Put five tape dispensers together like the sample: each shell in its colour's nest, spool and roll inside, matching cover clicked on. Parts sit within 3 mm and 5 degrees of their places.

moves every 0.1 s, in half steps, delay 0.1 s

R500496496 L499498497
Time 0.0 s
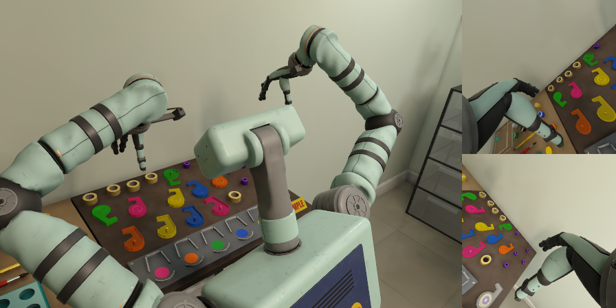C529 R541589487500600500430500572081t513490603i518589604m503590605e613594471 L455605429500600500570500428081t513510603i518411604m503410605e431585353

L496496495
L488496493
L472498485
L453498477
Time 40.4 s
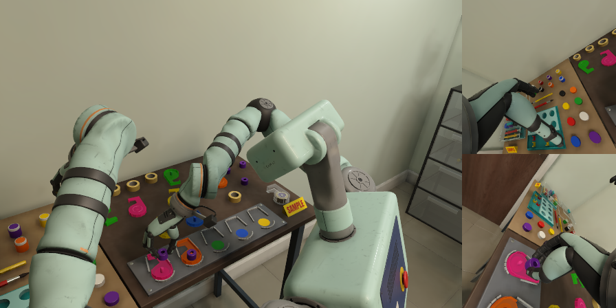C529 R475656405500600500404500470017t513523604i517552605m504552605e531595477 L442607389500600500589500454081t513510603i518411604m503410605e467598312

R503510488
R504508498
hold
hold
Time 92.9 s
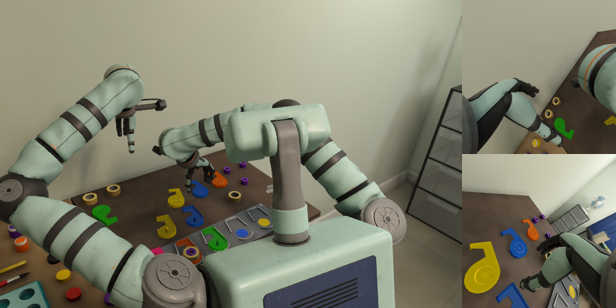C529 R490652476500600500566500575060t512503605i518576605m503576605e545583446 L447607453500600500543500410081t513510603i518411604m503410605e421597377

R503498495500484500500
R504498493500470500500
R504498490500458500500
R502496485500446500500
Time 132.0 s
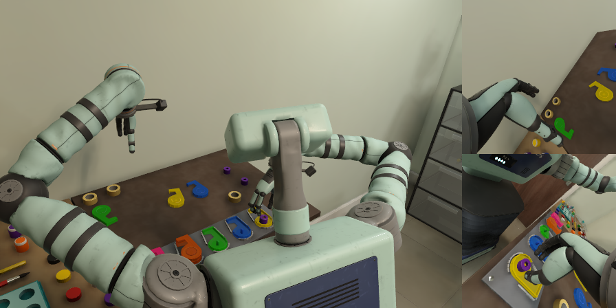C529 R538656456500600500423500437034t512516604i518562605m503562606e627618470 L447607453500600500543500410081t513510603i518411604m503410605e421597377

R470488573500526500500e476496511
R466492583500530500500
R464494586502530501500
R464498586502530501500
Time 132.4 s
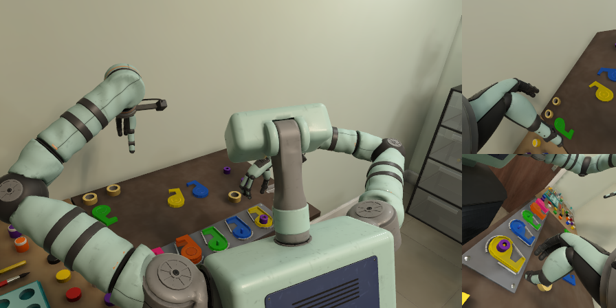C529 R532653472500600499412500452034t512516604i518562605m503562606e622617472 L447607453500600500543500410081t513510603i518411604m503410605e421597377

R464496586502530501500
R466496587502532501500
R466498587503532499500
R464498586503530499500
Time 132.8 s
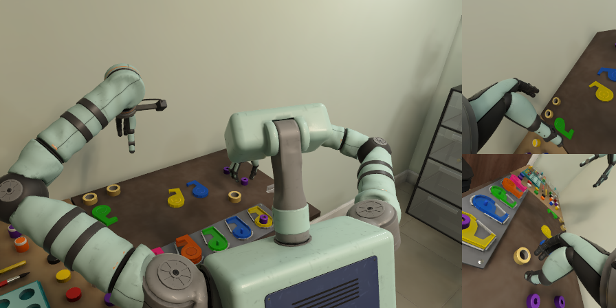C529 R524653491500600499404500473034t512516604i518563605m503562606e614619476 L447607453500600500543500410081t513510603i518411604m503410605e421597377

R463502588503530502500
R465508585503530502500
R472512574503528499500e445504508
R477516559503522499500
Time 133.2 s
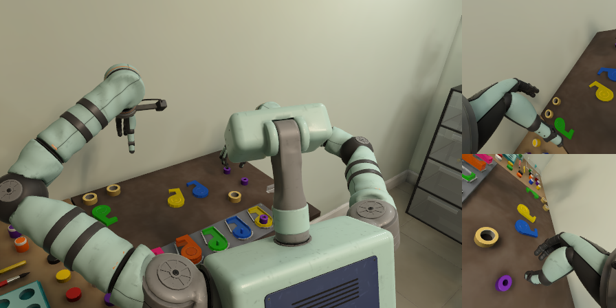C529 R515655513500600499400500497034t512516604i518563605m503562606e599620479 L447607453500600500543500410081t513510603i518411604m503410605e421597377

R484516540502516501500
R491514522502510501500
R496512510
R501508503
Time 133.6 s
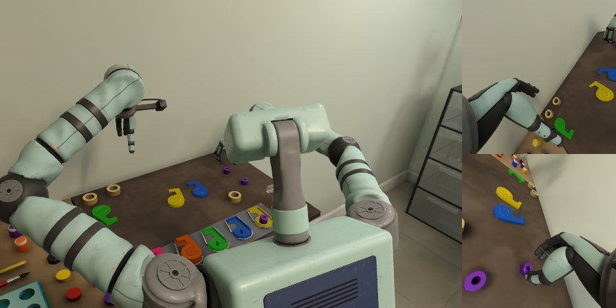C529 R512658521500600499400500507034t512516604i518563605m503562606e595621479 L447607453500600500543500410081t513510603i518411604m503410605e421597377

hold
hold
hold
R501508498
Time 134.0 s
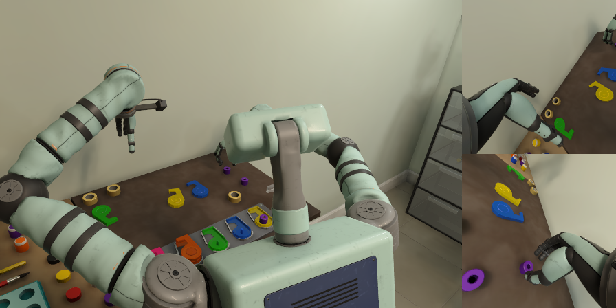C529 R512660521500600500400500508034t512516604i518563605m503562606e594622479 L447607453500600500543500410081t513510603i518411604m503410605e421597377

R502520501t501503500i500497500m501496500
R502524501t501505500i500495500m501494500
R501520498t500505500i500495500
R500512496t500504500i500495500m500494500
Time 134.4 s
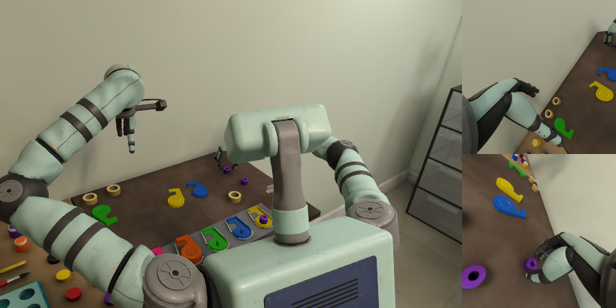C529 R512665522500600499400500508025t513520604i518558605m504557606e594625479 L447607453500600500543500410081t513510603i518411604m503410605e421598377

Rt500504500i500495500m500495500
Rt500504500i500495500
R501498498t500500499i500499500m500499499
Rt500506499i500497499m500497499
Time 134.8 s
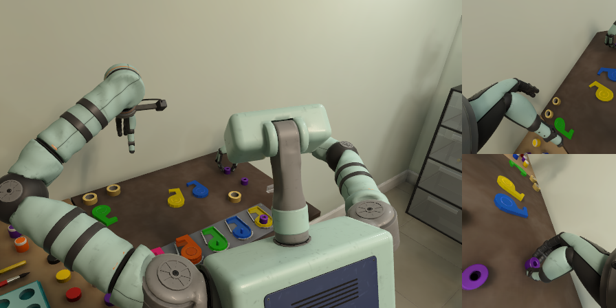C529 R512666522500600500400500508020t513522605i518554606m504554606e594625479 L447607453500600500543500410081t513510603i518411604m503410605e421597377

Rt501512497i500493498m500496498
Rt501516496i500491497m500494498
hold
R502496497t501516496i499490497m500493498
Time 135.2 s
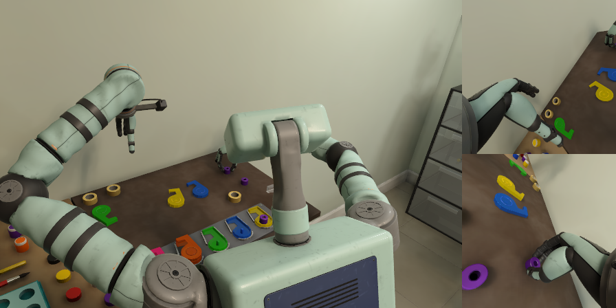C529 R512666522500600500400500508017t513524604i518553605m503553605e594625479 L447607453500600500543500410081t513510603i518411604m503410605e421598377

R502488497t502516495
R501478498
R501468498
R500460496
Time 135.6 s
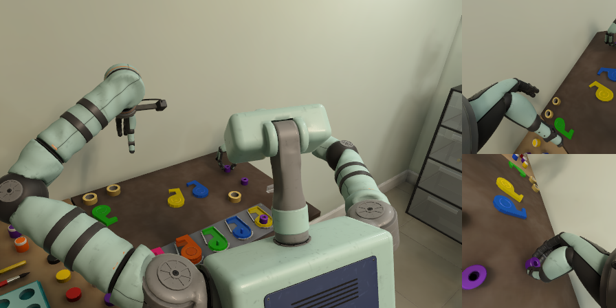C529 R512662522500600500400500508016t513524604i518553605m503553606e594624479 L447607453500600500543500410081t513510603i518411604m503410605e421598377

R501458487
R501460472502496501500
R500470448502492501500
R498482425500488500500e524486496
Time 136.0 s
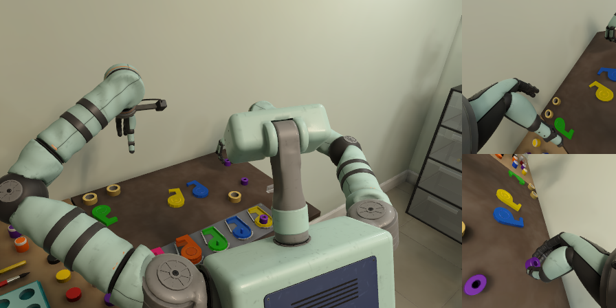C529 R512655518500600501400500506016t513524604i518553605m503553606e596621479 L447607453500600500543500410081t513510603i518411604m503410605e421597377

R497488408498484499500
R495492395498484499500
R494496390498482499500
R496496391500482500500
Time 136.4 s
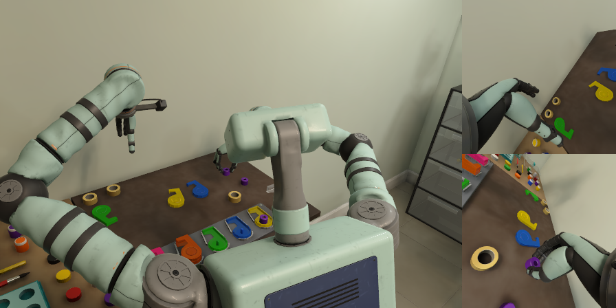C529 R511654497500600501400500495016t513524604i518553605m503553606e602617478 L447607453500600500543500410081t513510603i518411604m503410605e421597377

R496496391497482501500
R497498389497482501500
R495498388498482499500e493490500
R494496390498482499500e483488501
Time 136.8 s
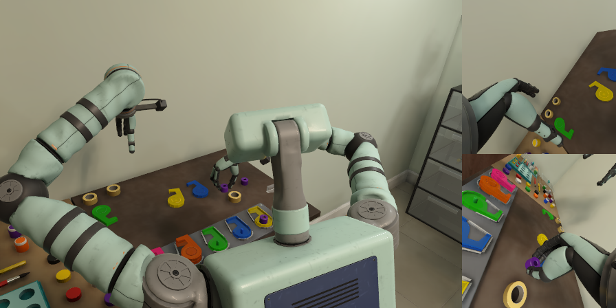C529 R510653474500600501402500481016t513524604i518553605m503553606e605616477 L447607453500600500543500410081t513510603i518411604m503410605e421597377

R494498390497482501500t500515495e477494502
R495498388497482501500e470494502
R496498391500482500500
R495498392500482500500
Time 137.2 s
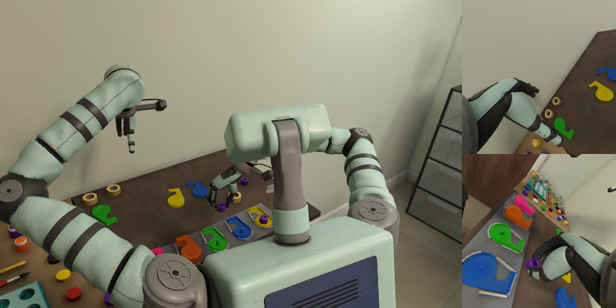C529 R508653447500600501406500467017t512524604i518553605m503553606e599612478 L447607453500600500543500410081t513510603i518411604m503410605e421597377

R496504405497484501500
R499512423497486501500
R500516448
R499514468500496500500
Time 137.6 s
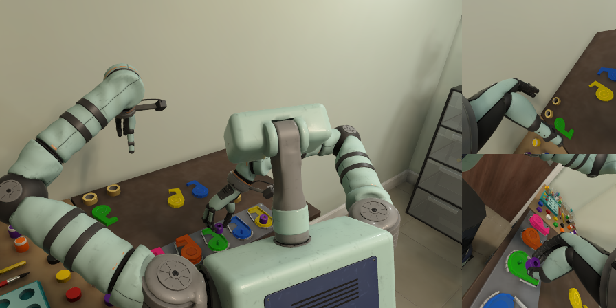C529 R507656431500600500409500458017t512524604i518553605m503553606e592612478 L447607453500600500543500410081t513510603i518411604m503410605e421597377

R501512484
R502508494
hold
hold
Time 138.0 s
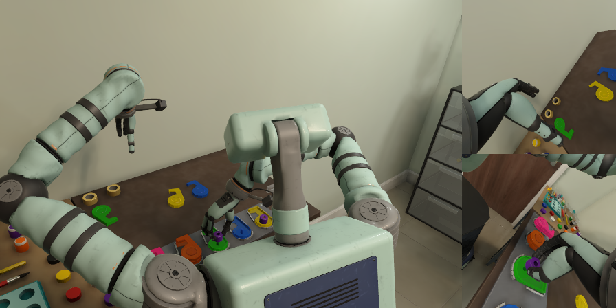C529 R507658429500600501410500457017t512524604i518553605m503553606e589613478 L447607453500600500543500410081t513510603i518411604m503410605e421597377

hold
Rt502515496m501493497
hold
R502498501
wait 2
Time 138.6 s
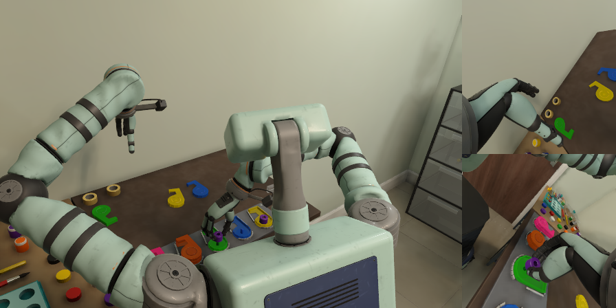C529 R507658429500600500410500457017t512524604i518553605m504553606e590613478 L447607453500600500543500410081t513510603i518411604m503410605e421597377

hold
R501502498500498500500
R502506501
R502508501
R501510498t502514496i499491497m500494498
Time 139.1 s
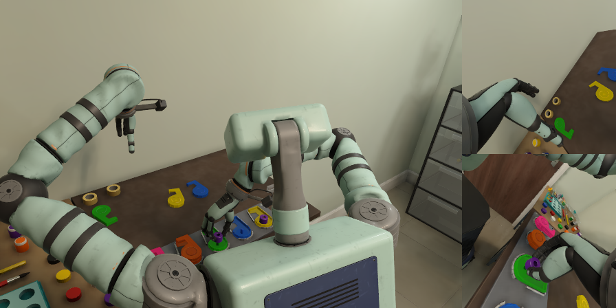C529 R507659429500600500410500457017t512524604i518553605m504553606e590614478 L447607453500600500543500410081t513510603i518411604m503410605e421597377

R502508497
R501506498t502511497i499494498m500495498
R501504498t500504499i500498499m500498499
R501504498t499500500i501500500m500501500
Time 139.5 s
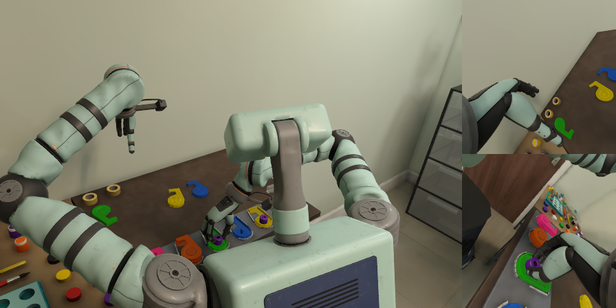C529 R507662429500600500410500457017t513523604i517553605m503553606e589616479 L447607453500600500543500410081t513510603i518411604m503410605e421597377

R503500499t499499500i501501500m500502500
R503496499t500498500i500502500m500502500
R501494498t500498500i500503500m501502500
R501494498t500495500i500506500m501506500
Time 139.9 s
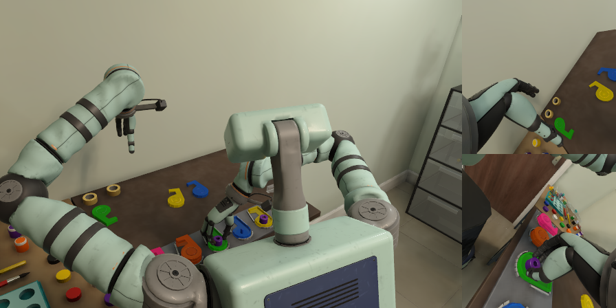C529 R507662429500600500410500457021t512521605i518555605m503555606e590616479 L447607453500600500543500410081t513510603i518411604m503410605e421597377

Rt500497500i500505500m500506500
hold
Rm499501500
hold
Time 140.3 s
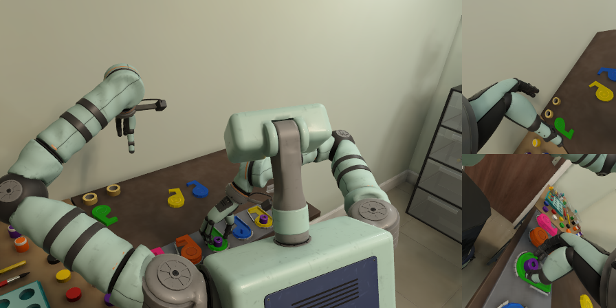C529 R507662429500600500410500457030t512518605i518560605m504561606e590616479 L447607453500600500543500410081t513510603i518411604m503410605e421597377

R501494498 Lt500498501i500502501m500503500
R501488498 L497504501500502500500t500492501i500508501m500508500
R503480499 L488514504500506500500t500489501i500511501m500512500
R508468505 L475528510502510501500t500488500i500512500m500512500
R518460516500502500500 L463544517502516501500t500489500i500511500m500512500
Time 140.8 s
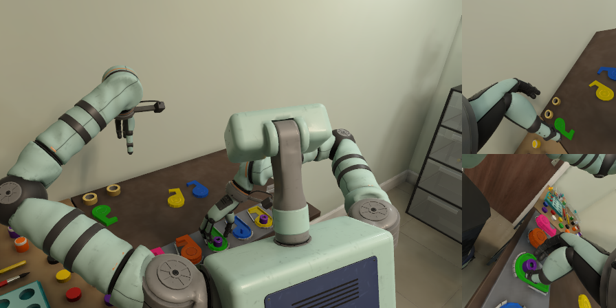C529 R507659430500600500410500457030t512518605i518561605m503561606e591613478 L445610454500600500540500408069t513501605i518421606m503420605e419601376

R535462531500504500500 L456558522500520500500t500488500m500504500
R550466548500506500500 L449564525500522500500t500497500i500501500m500501500
R564468560500506500500 L446566525500524500500t500494500i500503500m500502500
R574468563498506499500 L446568525500524500500t500501500i500501500
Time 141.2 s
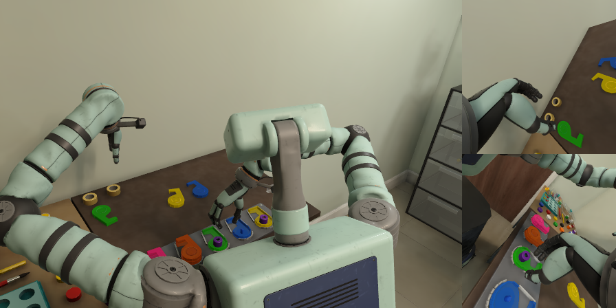C529 R514652436500600500409500459030t512518605i518561605m503561606e601611477 L436622459500600500528500404051t513491605i518429606m504427605e416609374

R580468565498508499500 L447568523502522501500i500501500
R583470564501508498500 L447568523502522501500
R585470561501508498500 L446572525502524501500
R584468558501508498500 L446576525499524502500
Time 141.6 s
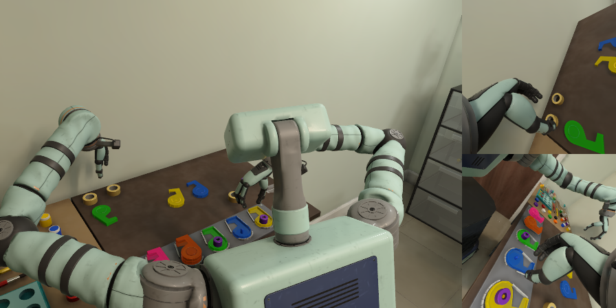C529 R533645452499600500406499465030t512518605i518561605m503561606e629609467 L422639465501600500508500400050t513491605i518430606m504429605e414623374

R588468556501508498500 L452572519499520502500
R590470552498508499500 L463564514502514501500
R592476549498508499500 L476548511502510501500
R594484545501508498500 L487534506502506501500
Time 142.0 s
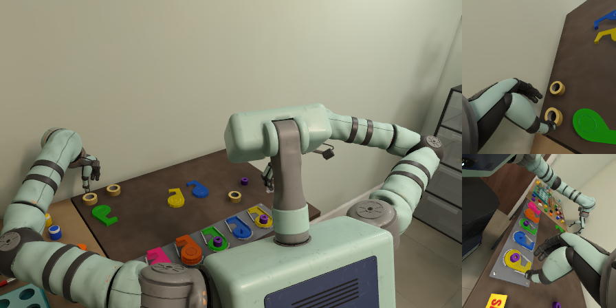C529 R549640463499600500405499470030t512518605i518561605m503561606e642606457 L413654470500600500495500400050t513492605i518430606m504429605e415630376

R595492544501508498500 L494520501
R594494538501508498500 L500510500
R584496532501506498500e528496456 L501502498
R572498524499506497500e522514473
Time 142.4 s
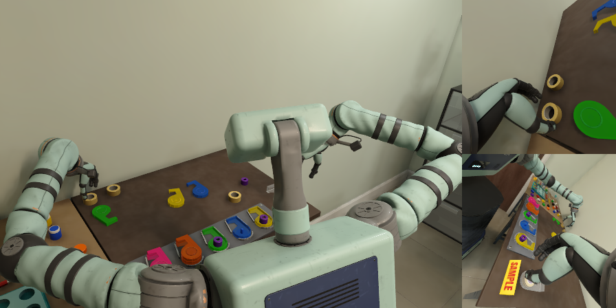C529 R569637472499600500403499476030t512518605i518561605m503561606e653602441 L411659471500600500493500400050t513492605i518430606m504429605e415633377

R565498520499506497500e519524481
R565498520e517530485
R562498518501504498500e515532488
R547504511e510526492 L501496498500502500500
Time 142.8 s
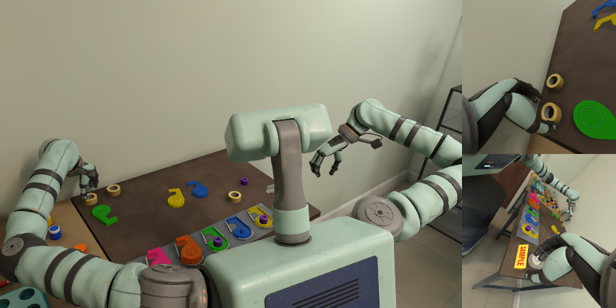C529 R586638478499600500402499480030t512518605i518561605m503560606e659609434 L411660471500600500493500400050t513492605i518430606m504429605e415634377

R528508504
R513510501499502497500
R503506499
R499502497500500500500
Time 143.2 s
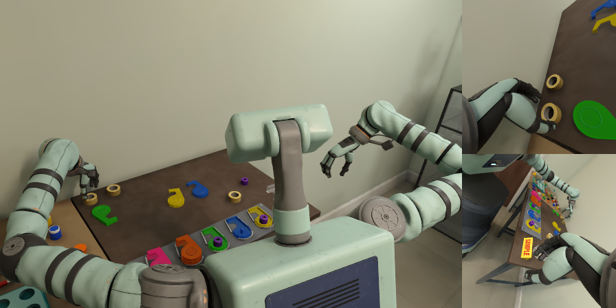C529 R592640480500600500402500482030t512518605i518561605m503560606e660611432 L411660471500600500492500400050t513492605i518430606m504429605e415634377

hold
R501496498
hold
L499500497
L498508499500498500500
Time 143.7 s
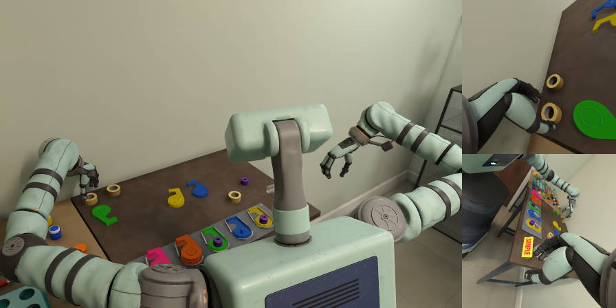C529 R591640480500600500402500481030t512518605i518561605m503560606e660611432 L411659471500600500492500400050t513492605i518430606m504429605e415633377

L496518500t500498500i500502500m500503500
L497522501t500492500i500508500m500508500
L498518499t500499500i500501500m500501500
L499510497t500493499i500504499m500502499
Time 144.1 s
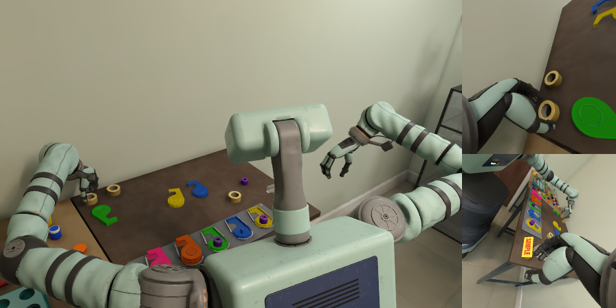C529 R591640480500600500402500481030t512518605i518561605m503560606e660611432 L410663471500600500493500400045t513490605i518432606m504432605e415635377

Lt500497500i500504500m500504500
L501498498t500496500i500505500
L501498498t499500500i500501500m500504500
Lt500498500i500501500m500500499
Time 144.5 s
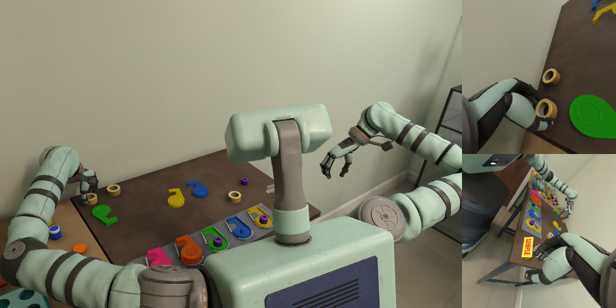C529 R591640480500600500402500481030t512518605i518561605m503560606e660611432 L410665471500600500493500400037t513486604i518436605m504437605e415636377

Lt501491499i500505499m500501499
Lt501485497i500509498m500503499
Lt501484497i500511498m500505499
Lt501484497i499511498m500506499
L499488497i499511498m500506499
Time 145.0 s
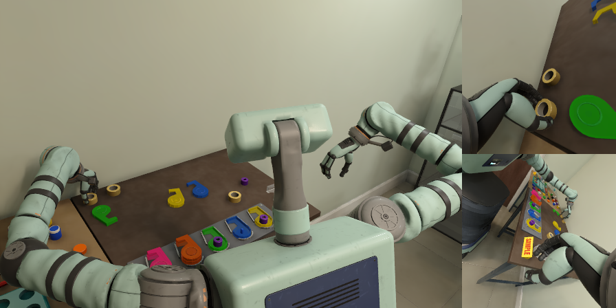C529 R591640480500600500402500481030t512518605i518561605m503560606e660611432 L410665471500600500493500400033t513483604i518437605m504437605e415636377

L499478497t501489498i499508499m500504500
L501468498
L504462498
L512460496
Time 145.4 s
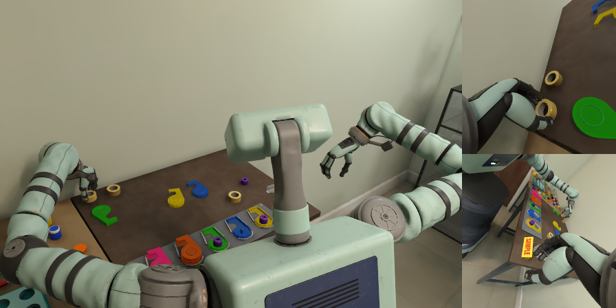C529 R591640480500600500402500481030t512518605i518561605m503560606e660611432 L410661471500600500493500400034t513483604i518437605m503437605e415634377

L525462494
L546472491
L566482490
L583488489t501487497i500509498
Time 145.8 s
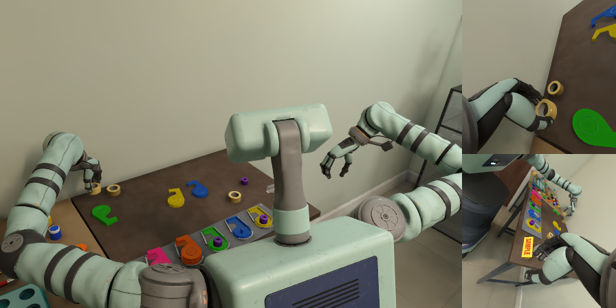C529 R591640480500600500402500481030t512518605i518561605m503560606e660611432 L416655471500600500493500400034t513483604i518437605m503437605e415631377

L594492486t502486497i500510498m500505498
L600496485t502484496i500511497m500506498
L600496485i499511498
L600496485
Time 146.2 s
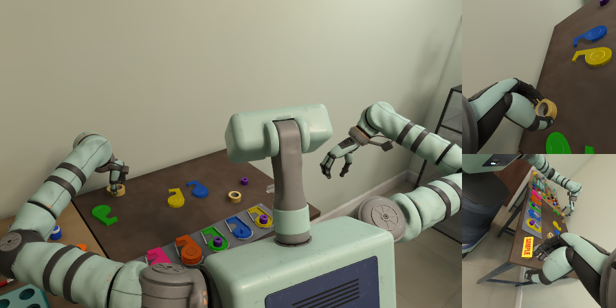C529 R591640480500600500402500481030t512518605i518561605m503560606e660611432 L438653468499600500493500400033t513483604i518438605m503438605e415629377

L600496485
L600498485
L598498487
L598496487
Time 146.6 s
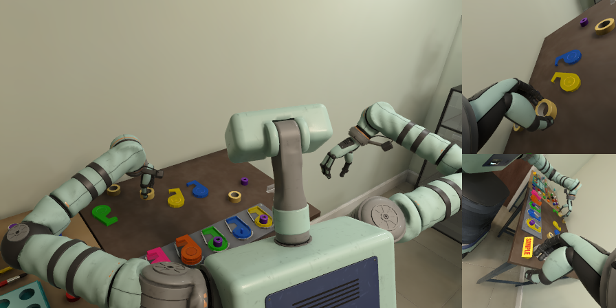C529 R591640480500600500402500481030t512518605i518561605m503560606e660611432 L457653465499600500493500400033t513483604i517438605m503438605e416628381

L597496485
L598498484
L598498484
L600496485
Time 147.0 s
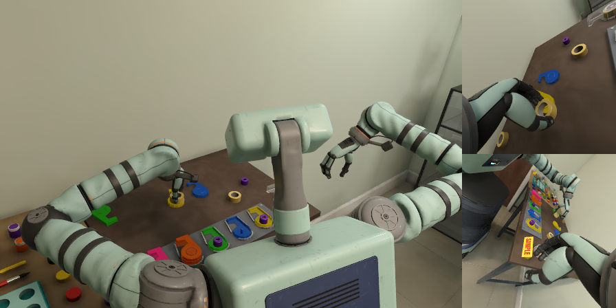C529 R592640480500600500402500481030t512518605i518561605m503560606e660611432 L482654462499600500493500400033t513483604i517438605m503438605e424625395

L598496487t500484497m501505499
L597496485
L598498484
L598498484e567486559
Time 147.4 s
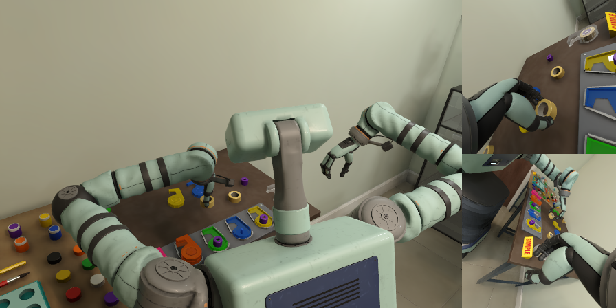C529 R592640480500600500402500481030t512518605i518561605m503560606e660611432 L504653459499600500493500400033t513483604i517438605m504438605e436620409

L597496485e572486555
L597496485e577482551
L595496484e578482545
L582498486
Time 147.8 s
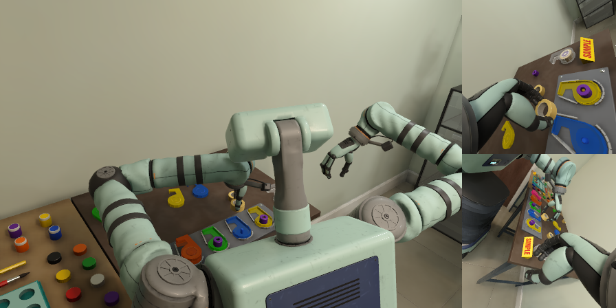C529 R592640480500600500402500481030t512518605i518561605m503560606e660611432 L525654457499600500493500400033t512483604i517438605m504438605e453615420

L567500488
L544506490
L526512493
L512512496
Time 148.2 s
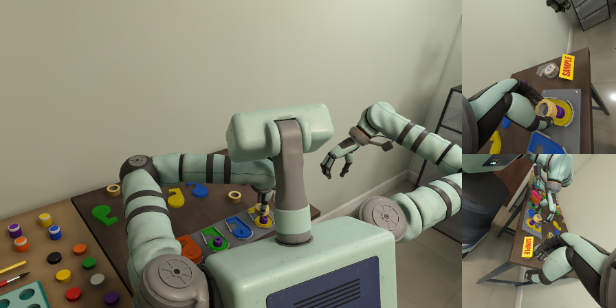C529 R592640480500600500402500481030t512518605i518561605m503560606e660611432 L538655455499600500493500400033t512483604i517438605m504438605e461613424

L502508497
hold
hold
hold
